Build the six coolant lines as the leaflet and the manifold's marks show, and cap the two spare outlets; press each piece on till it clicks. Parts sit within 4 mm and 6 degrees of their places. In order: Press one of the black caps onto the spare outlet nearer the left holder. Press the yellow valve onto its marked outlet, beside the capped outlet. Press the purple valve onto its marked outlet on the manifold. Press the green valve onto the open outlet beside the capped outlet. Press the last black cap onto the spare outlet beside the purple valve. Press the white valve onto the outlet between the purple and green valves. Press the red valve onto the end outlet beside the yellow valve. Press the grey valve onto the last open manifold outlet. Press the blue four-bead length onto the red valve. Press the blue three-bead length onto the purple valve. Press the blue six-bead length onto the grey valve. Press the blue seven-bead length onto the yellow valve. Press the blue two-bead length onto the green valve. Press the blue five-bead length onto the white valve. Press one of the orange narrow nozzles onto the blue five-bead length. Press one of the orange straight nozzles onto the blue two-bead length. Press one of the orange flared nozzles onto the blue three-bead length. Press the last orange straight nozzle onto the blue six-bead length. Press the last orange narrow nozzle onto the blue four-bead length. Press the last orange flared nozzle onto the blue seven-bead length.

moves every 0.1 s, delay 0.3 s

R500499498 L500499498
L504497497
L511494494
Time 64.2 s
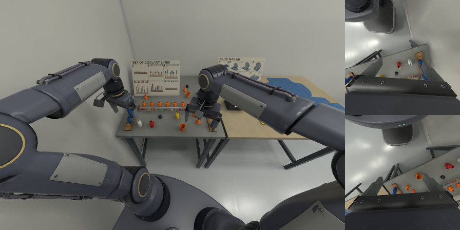C549 R530606326500600500408500540110e568538259 L443607341500600500408500540110e434537265

R501500499 L520494490
L529497486
L533499484
L531501485
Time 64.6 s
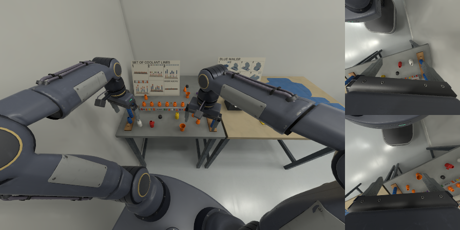C549 R530606326500600500408500540110e568538259 L447606340500600500408500540110e433537263

L525502488
L518503491
L511503494
hold
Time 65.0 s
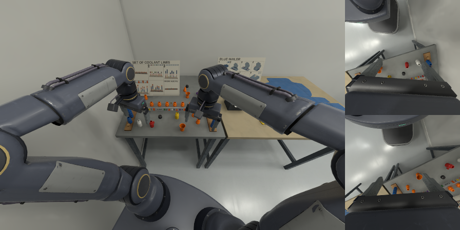C549 R530606326500600500408500540110e568538259 L460606334500600500408500540110e432537262

hold
hold
hold
L500499498
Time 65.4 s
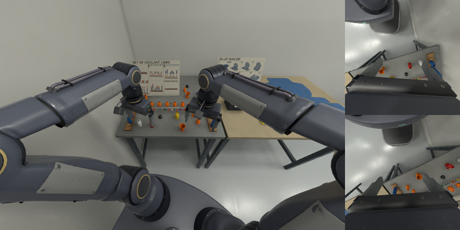C549 R530606326500600500408500540110e568538259 L463607333500600500408500540110e432538262

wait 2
L500499498
R500496499 L500496498
R500489498e500491500 L501489498e500491499
R500481498e500482499 L501481499e500482499
R500477499e500478500 L500476499e500478499
R500478499e500479500 L500478498e500479499
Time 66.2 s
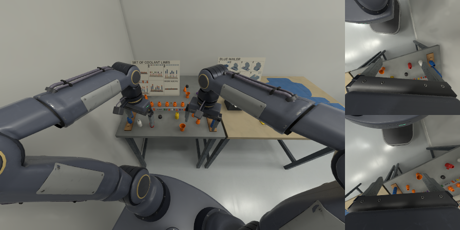C549 R530606326500600500408500540110e568537259 L463606332500600500408500540110e432537261

R500483499e500480500 L500483498e500480500
R501492498e500488500 Le500488500
hold
L501499499
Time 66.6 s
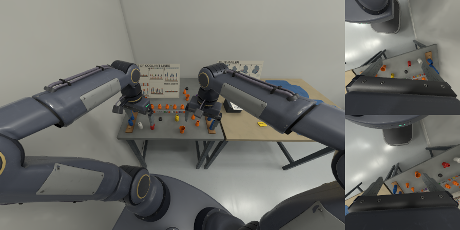C549 R530605326500600500408500540110e568537259 L463606332500600500408500540110e432537261

R500498499
hold
hold
B505501504
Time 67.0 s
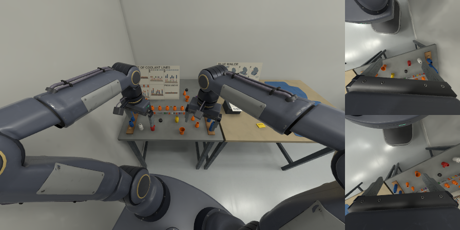C549 R530606326500600500408500540110e568538259 L463607332500600500408500540110e432538261

B515502512
B528503521
B538504529
B548506537
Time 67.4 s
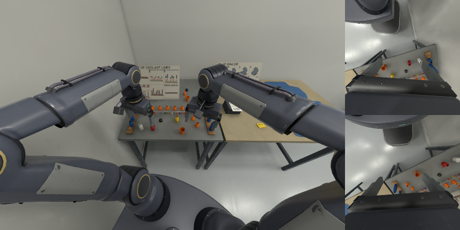C549 R530606327500600500408500540110e568538261 L463607333500600500408500540110e432538263

B556507544
B562509548
L500500501 B564509550
B565509551
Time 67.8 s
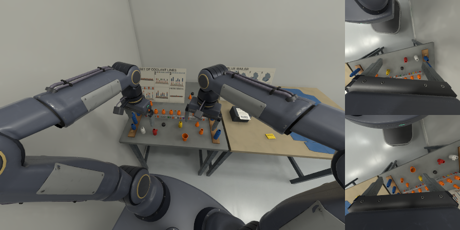C549 R530606327500600500408500540110e569538264 L463607333500600500408500540110e433538264

B564509550
B561509547
B555508543
B546506536
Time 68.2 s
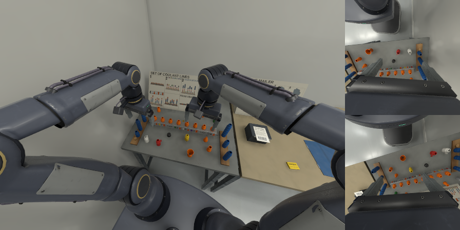C549 R530606326500600500408500540110e568538263 L463607332500600500408500540110e432538263

B537504529
B526503520
B514502511
hold
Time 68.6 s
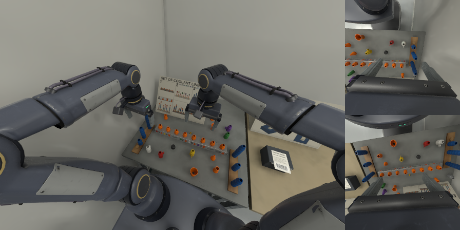C549 R529606326500600500408500540110e568538260 L463607332500600500408500540110e432538261

hold
hold
hold
hold
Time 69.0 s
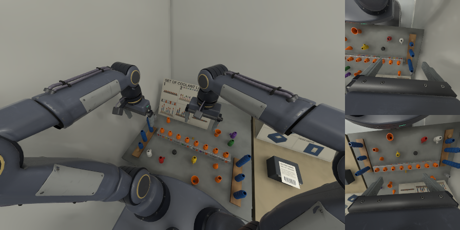C549 R529606326500600500408500540110e568538258 L463607332500600500408500540110e432538260

hold
hold
R508500491 L507506497500500500460
R516503482 L514515497500500500460
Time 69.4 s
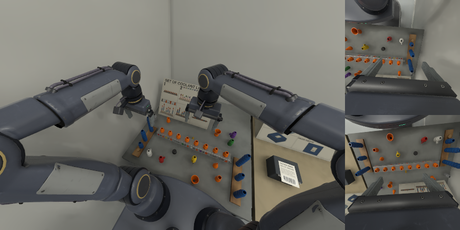C549 R530606326500600500408500540110e568538259 L463607332500600500408500540110e432538261

R526512473 L521528496500500500460
R532522467 L525538496
R534527465 L526542496501500500460
R534529466 L525543496501500500470
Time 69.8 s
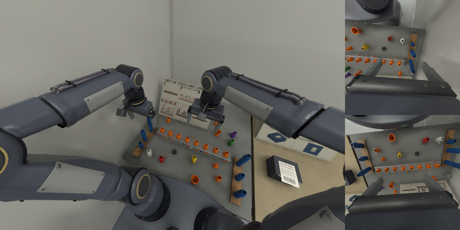C549 R534608322500600500408500540110e572536252 L467612332500600500408500540108e432537265

R532529468 L525544496
R527527472 L525544497
R520522479 L525544497
R514517485 L525545496
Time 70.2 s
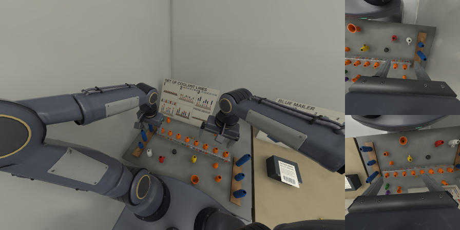C549 R548620308500600500409500540110e578535238 L477630331499600500408499540056e435536279

R506509492 L525544497
L524545497
R500499499 L524545497
L523544496
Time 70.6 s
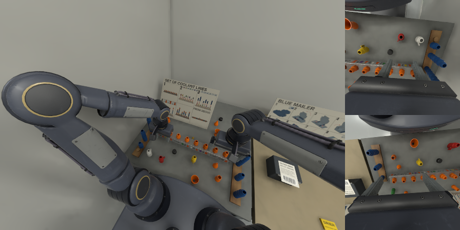C549 R556629300500600500408500540110e580535234 L488650330499600500408499540056e442539299

L520537497
L516531497
L510522498
L506515499
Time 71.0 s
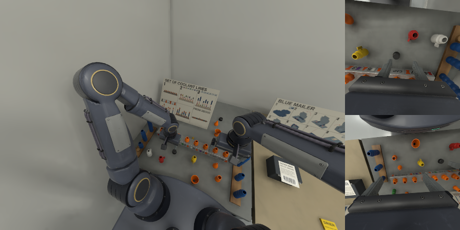C549 R556629300500600500408500540110e580535233 L498669329499600500408500540056e458547318

L502507499
hold
hold
hold
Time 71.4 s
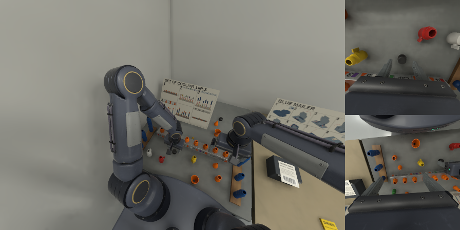C549 R556629300500600500408500540110e580535233 L502678328500600500408500540056e465551323

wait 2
L500499500
hold
L499500500
hold
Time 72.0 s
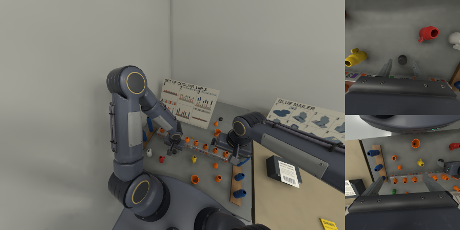C549 R556629300500600500408500540110e580535233 L502678328500600500408500540056e465551323

hold
hold
L500510499
L500520499500500499460
R500499499 L500519499500500499460
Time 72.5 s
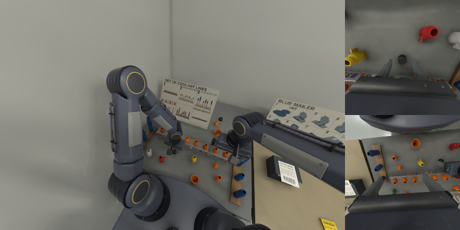C549 R556629300500600500408500540110e580535233 L502678329500600500408500540056e465551324

L499510499500500500460
L499503499
L500500500500500500460
L500500500500500500468
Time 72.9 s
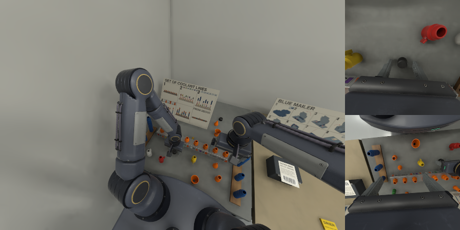C549 R556629299500600500408500540110e580535233 L502685328500600500408500540054e471554327

hold
hold
hold
hold
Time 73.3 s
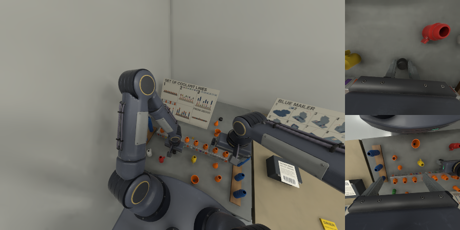C549 R556629300500600500408500540110e580535233 L502685329500600500408500540030e471555327

hold
L499488499
L500475500
L501460504
L503452509
L507455520
L511465531
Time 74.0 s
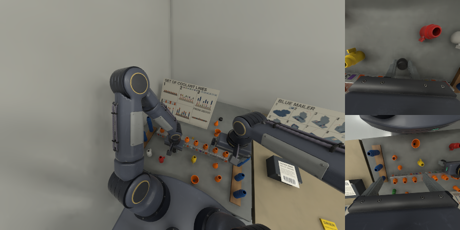C549 R556629299500600500408500540110e580535233 L502676330500600500408500540030e463550322

L513480537500500500500
L512493537e502511516
L509502529
L506504519
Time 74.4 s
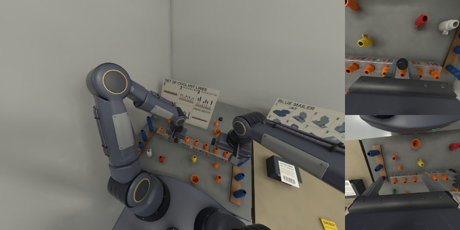C549 R556629300500600500408500540110e580535233 L506661341500600500408500540030e456547318

L503502509
hold
hold
L500499499
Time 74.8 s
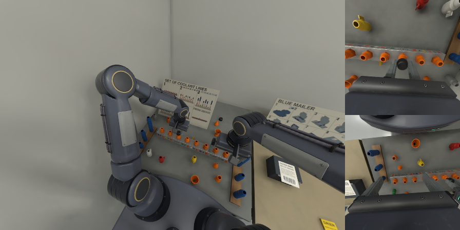C549 R556629299500600500408500540110e580535233 L509662350500600500408500540030e457551324

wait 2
L500506499
L500512498
L500514498
L500513498
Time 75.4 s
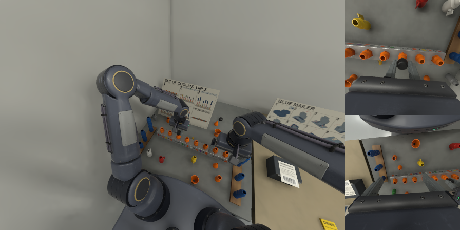C549 R556629299500600500408500540110e580535233 L509663351500600500408500540030e458551324

L500512499
L499511499
L500510499
L500512499
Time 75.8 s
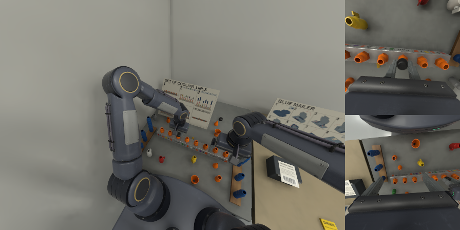C549 R556629299500600500408500540110e580535233 L509669350500600500408500540030e460554327

hold
hold
hold
L500510498
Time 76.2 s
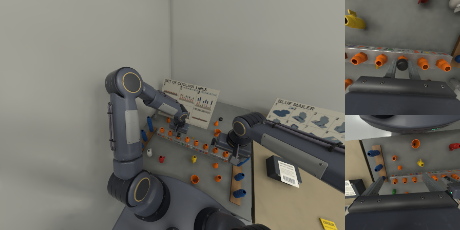C549 R556629300500600500408500540110e580535234 L509670351500600501408500540030e461554328

L500512498
hold
L500509498
L500508498499500500500
hold
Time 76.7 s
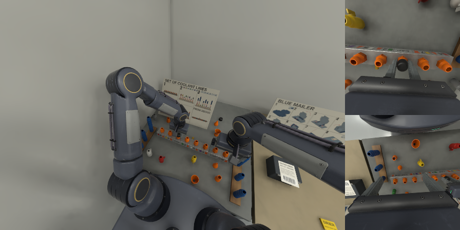C549 R556629300500600500408500540110e580535234 L509671351500600501408500540031e462555329

hold
L500506499
L500503499500500500500
L500501499
L500499499
L500497499
hold
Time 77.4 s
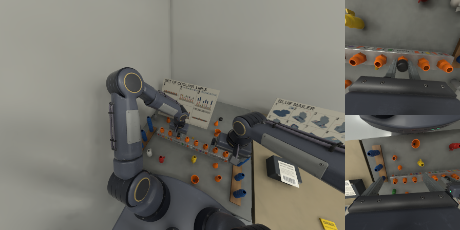C549 R556629300500600500408500540110e580535234 L509671351500600501409500540030e461555328

L500496499
hold
hold
L500499499
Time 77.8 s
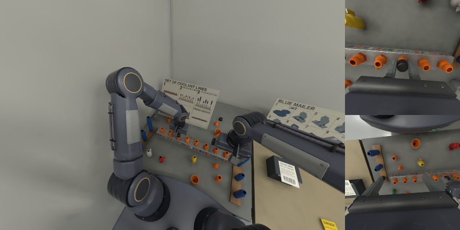C549 R556628299500600500408500540110e580535233 L509671350500600500409500540030e461555328

L500501499500500500515
hold
hold
L500501499
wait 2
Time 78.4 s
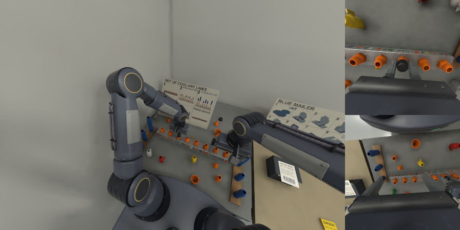C549 R556629299500600500408500540110e580535233 L509671351500600500409500540045e462555328

hold
R502495491 L499489499
R505491481 L500478498500500500511
R509491468 L503467494
R512493459 L507463488500499500500
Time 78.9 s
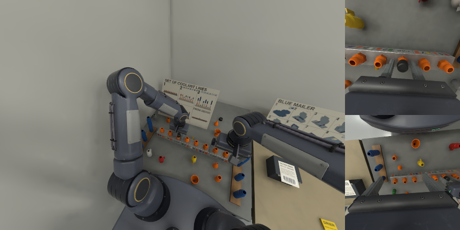C549 R556628299500600500408500540110e580535231 L509671350500600500409500540045e461554327

R513496458 L515477475500497500500
R512498462 L523496464500496500500
R509501471 L526508460500496500500
R506503480 L525512460500496500500e525502501
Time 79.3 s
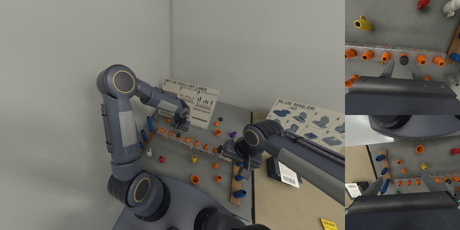C549 R560625285500600500408500540110e581537213 L512658347500600501408500539055e459548320

R502502489 L525514459499496500500
R500500495 L524515460499496500500
L521514465500496500500
L517512472500497499500
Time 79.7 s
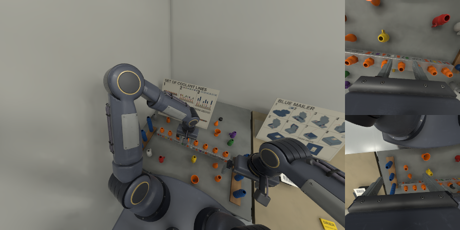C549 R564626275500600500408500540110e580540203 L522661331500600501406500534056e469548320

L511510480
R499500500 L506508488500499500500
L502505494
hold
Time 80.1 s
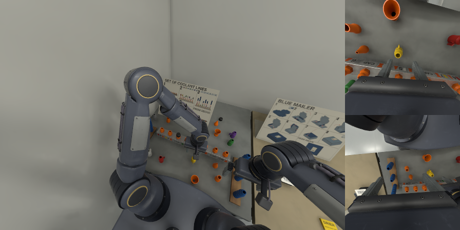C549 R564626274500600500408500540110e580540203 L531667317500600500404500529056e481549318

hold
L499499500
hold
hold
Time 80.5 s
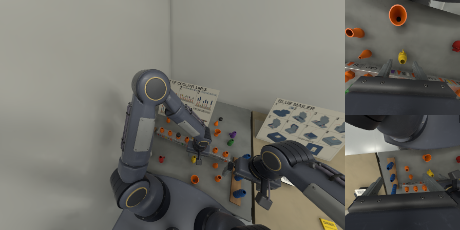C549 R564626274500600500408500540110e580540203 L532669315500600500404500528056e483550318

L499512500
L499524500500500499500
L499530499
L499528499500500500460
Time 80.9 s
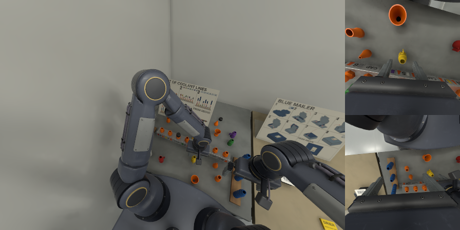C549 R564626274500600500408500540110e580540203 L532671315500600500404500528056e485551319

L499520499500500500460
L500511500500500500460
L499504500
L499501499500500500460
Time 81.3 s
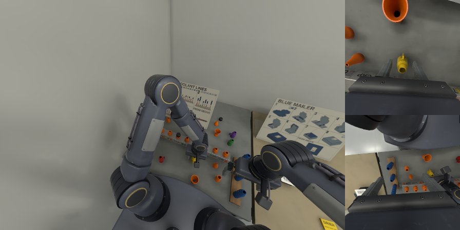C549 R564626274500600500408500540110e580540203 L532683315500600500404500528056e493556321

L499500499500500499467
hold
hold
hold
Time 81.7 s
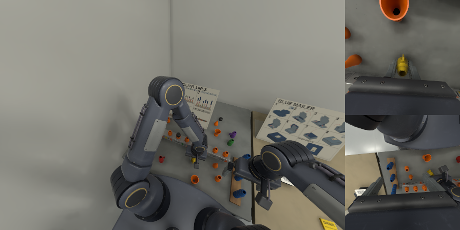C549 R564626274500600500408500540110e580540203 L532684315500600500404500528030e494557321

hold
L499488500
L498475501
L495460504e465482496
L491451508500501500500e455479493
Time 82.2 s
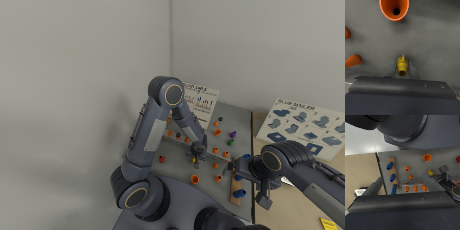C549 R564626274500600500408500540110e580540203 L532682315501600500404501528030e492556321

L485450515e451481490
L480456521500502501500e453485489
L474465529500503501500e457489491
L468473535500503500500
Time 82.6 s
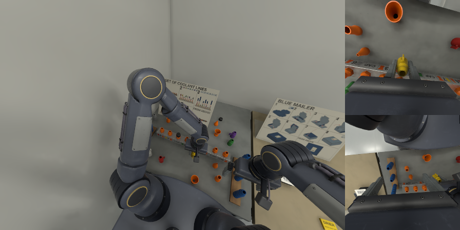C549 R564626274500600500408500540110e580540203 L529663319501600500404501529030e475547318

L464483538500504500500
L464492539500504500500
L463496541500504501500
L463499540501503501500
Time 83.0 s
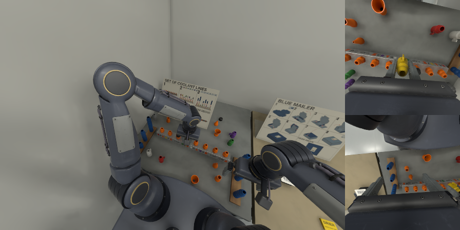C549 R564626274500600500408500540110e581540203 L516651333501600500406501534030e458544314

L467501536501503500500
L472503531501503500500
L480506522
L487508513500501500500
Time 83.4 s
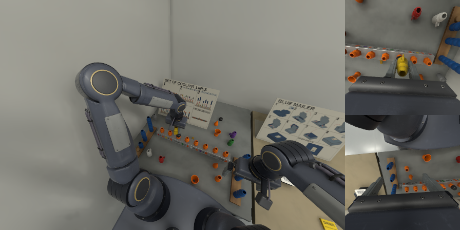C549 R564626274500600500408500540110e580540203 L501651350501600500408501538030e450545314

L494505506
hold
hold
hold
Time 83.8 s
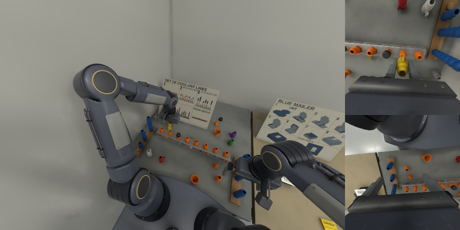C549 R564626274500600500408500540110e581540203 L495654357501600499409501540030e448547317

hold
hold
hold
L500499498
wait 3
L499518499
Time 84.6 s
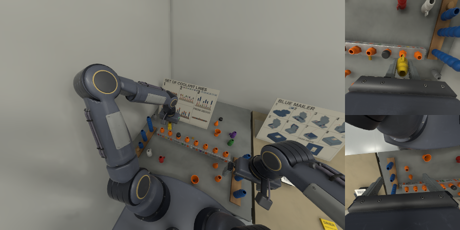C549 R564626274500600500408500540110e581540203 L495654357501600500409501540030e448547317

L499535499
L499533499
L500519499501500501500
L500512498
L500510499
